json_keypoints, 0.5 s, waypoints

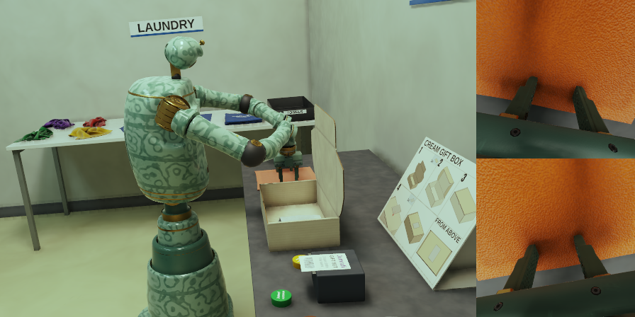R 478 -82 16, 0 -1 -100, 100 -2 0, 50. L 481 99 16, -1 0 -100, -100 1 1, 50. Base. Camera 269 -1857 638, 1 96 -27, 100 -3 -8
{"right": {"points": [478.2, -80.6, 136.0, 443.0, -81.3, 16.0, 512.9, -82.4, 15.9]}, "left": {"points": [482.1, 99.2, 135.6, 446.3, 99.4, 15.9, 516.1, 98.6, 15.4]}, "base": [0.0, 0.0, 0.000]}

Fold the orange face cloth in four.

{"right": {"points": [478.8, -80.5, 133.7, 446.8, -81.3, 13.8, 509.7, -82.3, 13.6]}, "left": {"points": [483.2, 100.0, 132.5, 450.9, 99.3, 12.9, 512.3, 98.6, 12.1]}, "base": [0.2, 0.7, 0.000]}
